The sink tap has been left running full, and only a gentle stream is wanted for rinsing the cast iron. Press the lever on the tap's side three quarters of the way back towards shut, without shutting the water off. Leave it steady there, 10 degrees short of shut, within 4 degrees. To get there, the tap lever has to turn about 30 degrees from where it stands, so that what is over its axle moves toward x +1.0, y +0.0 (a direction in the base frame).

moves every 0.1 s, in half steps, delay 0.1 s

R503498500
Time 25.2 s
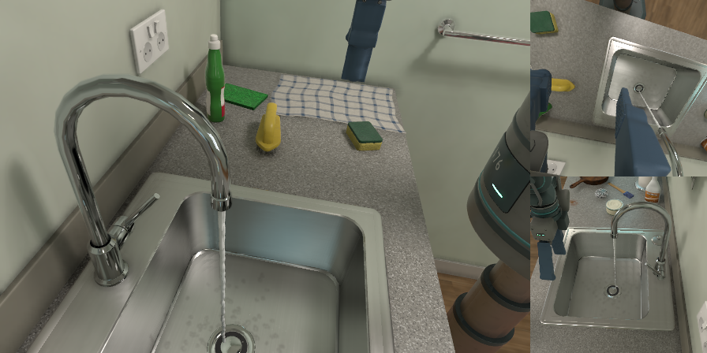C540 R536551373500600500479500402090e609425374

R498506499502496504500
R493520495503492510500
R487538491504486515500
R479554485505480521460
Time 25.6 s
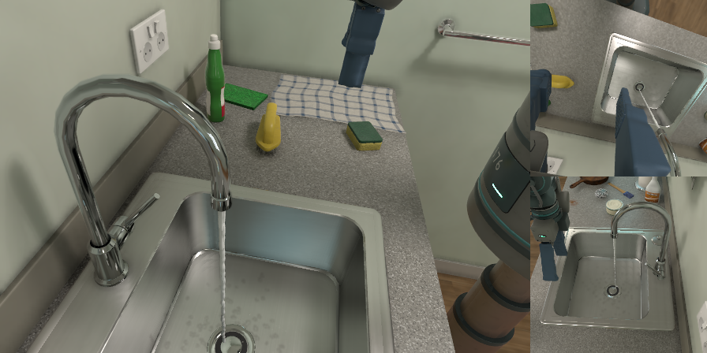C540 R535554373496600502483501401090e609426373

R469568481507474525460
R461576479506472529460
R456578476501472530460
R451576475498474530460
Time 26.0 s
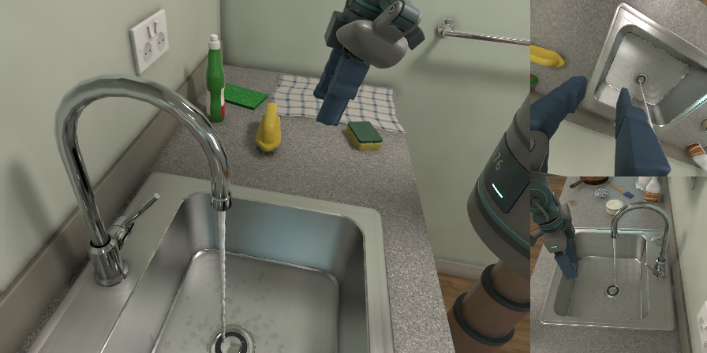C540 R528568368479598504501504400044e601430371

R446572476496476529466
R444570475494476530500
R439566476491478530500
R434562475490480532500
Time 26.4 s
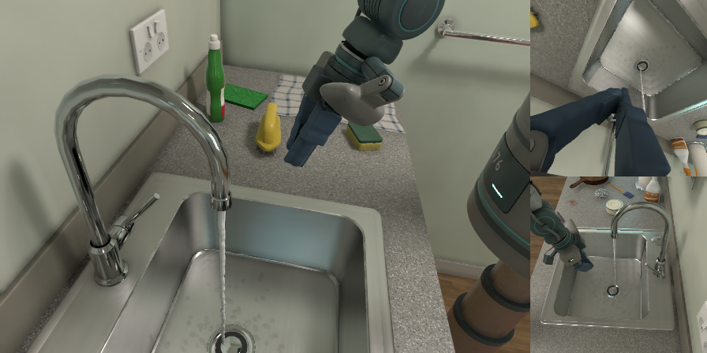C540 R516584363460591495518503402000e587439369

R430556475488482531500
R424550476487482532500
R421546476487484532500
R420542478486486534500
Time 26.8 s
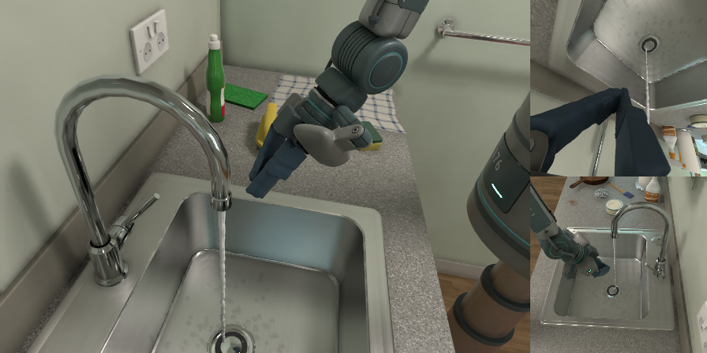C540 R501596358443580482530500405000e573453370

R421534480485486531500
R428524483488488528500
R438516488491492523500
R448512490493494520500
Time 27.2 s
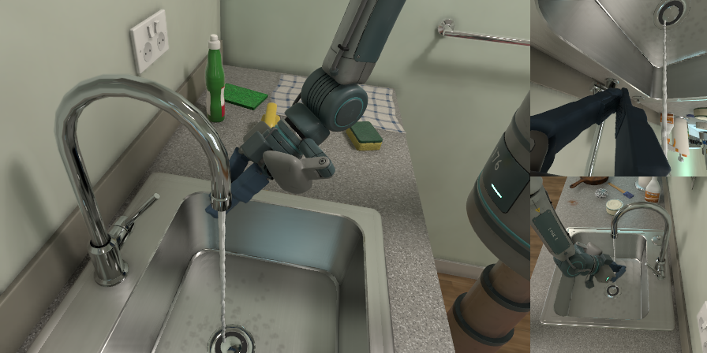C540 R485603354431566470539499408000e561469373

R459508493494496515500
R469504495496498512500
R482500497
hold
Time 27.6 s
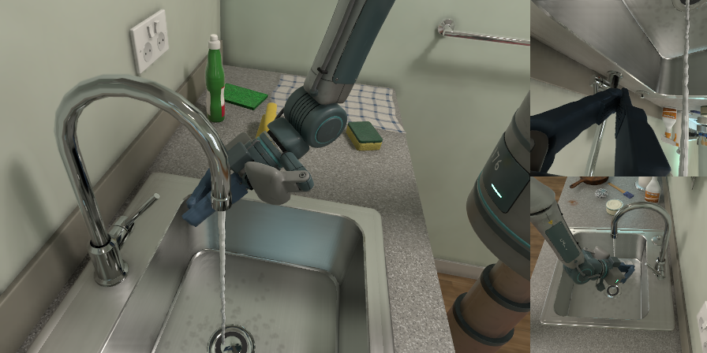C540 R477605352426558466542500409000e557478374

hold
hold
hold
R500496503
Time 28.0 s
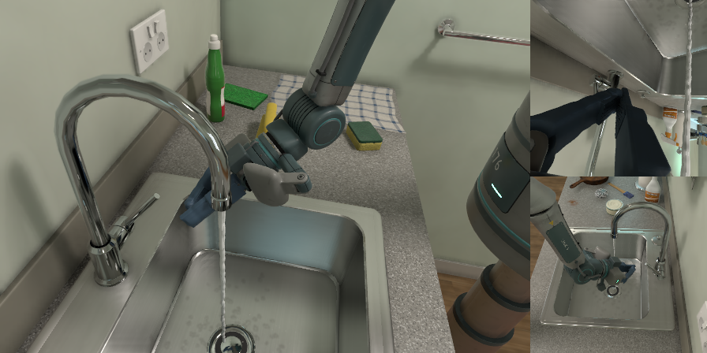C540 R476605352426558466542500409000e557479374

R502494504
hold
hold
hold
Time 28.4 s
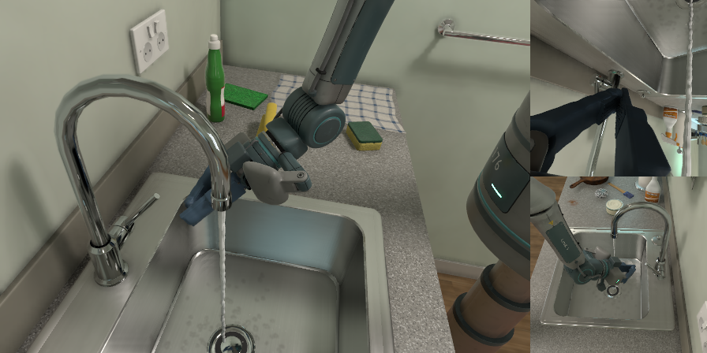C540 R476605352426558466541500409000e557478374

R492496501
R480496503
R470498504
R465498505
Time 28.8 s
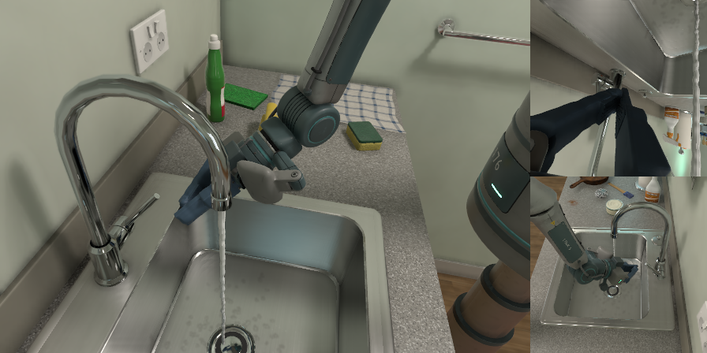C540 R473605352426558466541500409000e557479374

R462496505
R464490506
R469482505
R474478506
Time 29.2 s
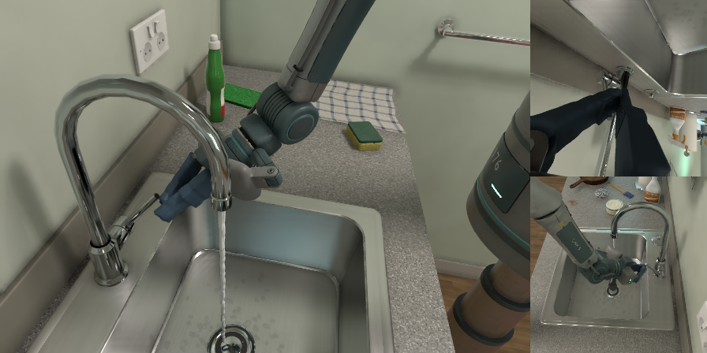C540 R465604353426558466542500409000e556482375

R474476506499500502500
R469474505
R469478505
R471482506
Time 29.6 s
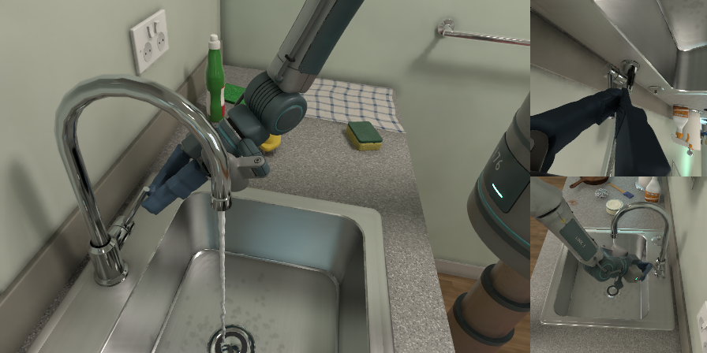C540 R461601354426558466542500409000e556481375

R474486506
R478488504
R482492504
R486494502
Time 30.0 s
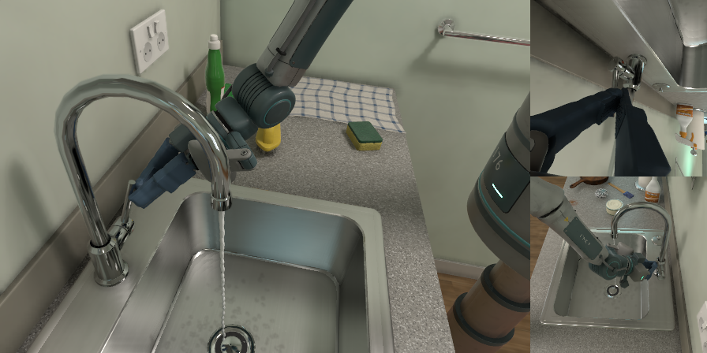C540 R456599355426558466542500409000e556482376

hold
hold
hold
hold
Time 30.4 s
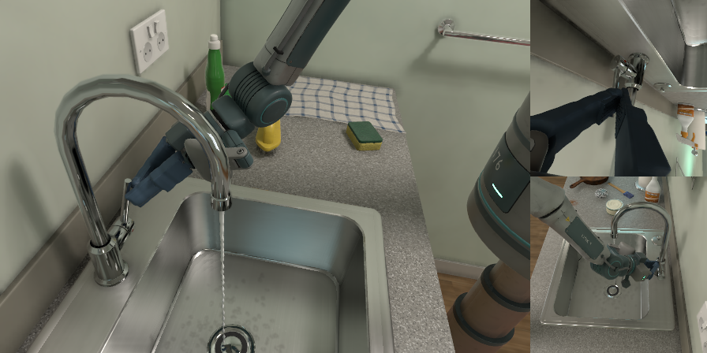C540 R455598355426557466542500409000e555482376

hold
R493496503
R490496503
R490496503
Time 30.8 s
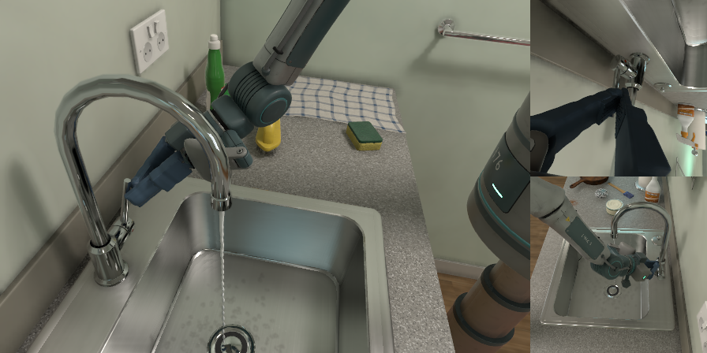C540 R455598355426557466542500409000e555482376

hold
hold
hold
hold
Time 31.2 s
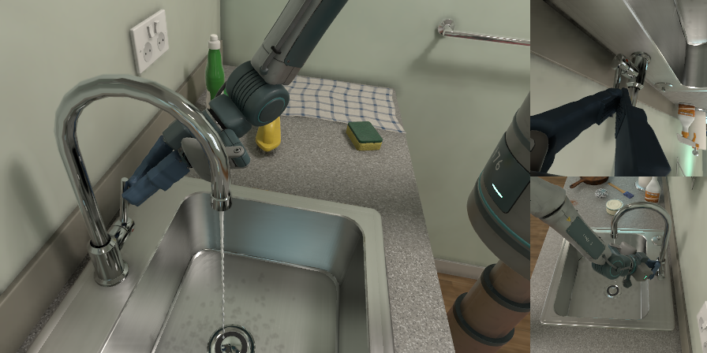C540 R454598355426557466542500409000e555482376

hold
hold
R499496502
R512494501
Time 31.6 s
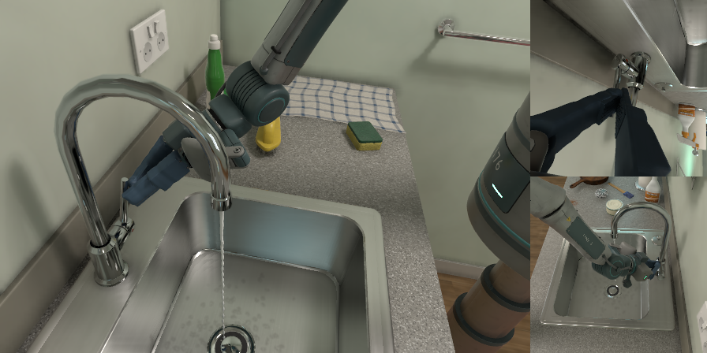C540 R454598355426557466542500409000e555483376

R528490502500500500540
R551480507500500500540
R567466516500500500540
R573454525500500500540
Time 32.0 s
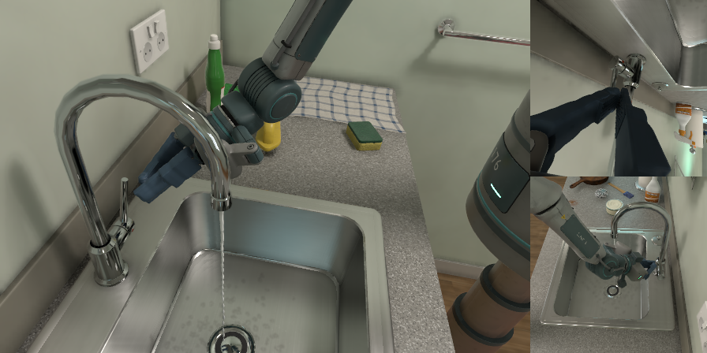C540 R461596356426557466542500409010e557478377

R571448531500500500540
R566446532500500500540
R557450531500500500538
R544460524
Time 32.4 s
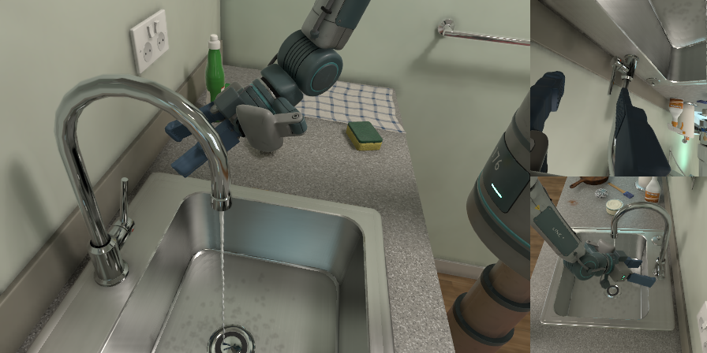C540 R474586362425557466541501409089e564465380

R531470519
R517484510
R508494503
hold
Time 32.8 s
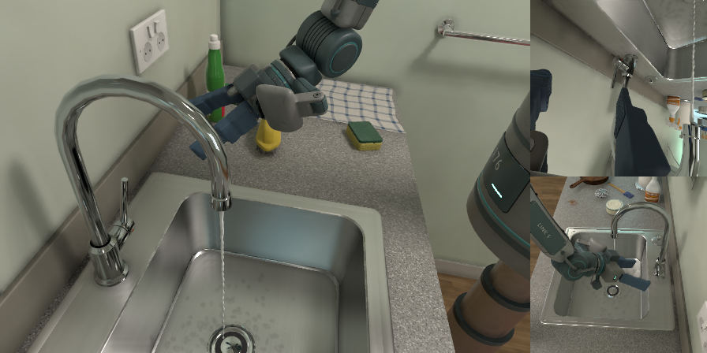C540 R480581365425557466541500409090e569458383

hold
hold
hold
hold
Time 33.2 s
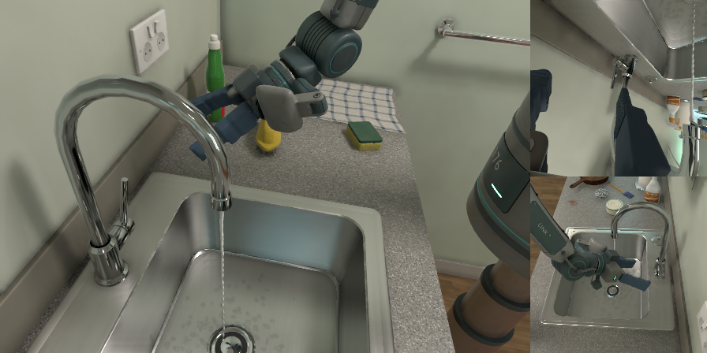C540 R480581365425558466541500409090e569458383

hold
hold
hold
hold
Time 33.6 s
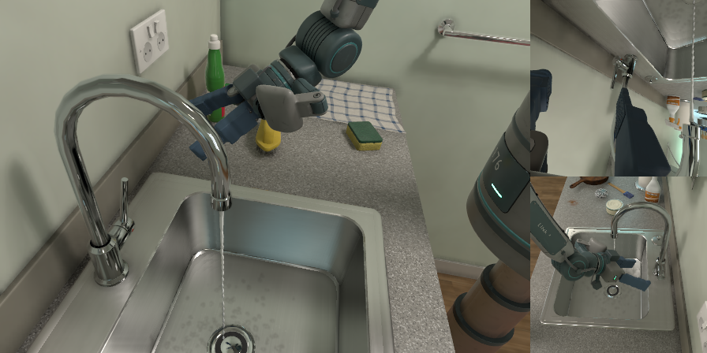C540 R480581365425558466542500409090e569458383

hold
hold
hold
hold
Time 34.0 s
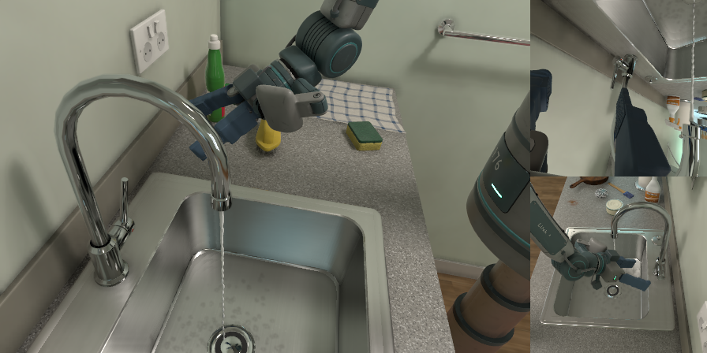C540 R480581365425557466542500409090e569458383

hold
hold
hold
hold
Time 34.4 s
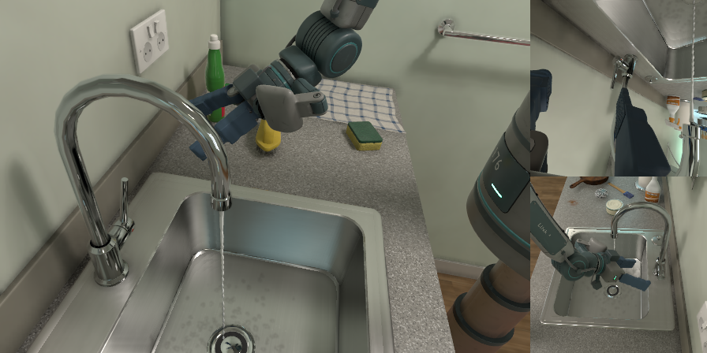C540 R480581365425557466542500409090e569458383

done
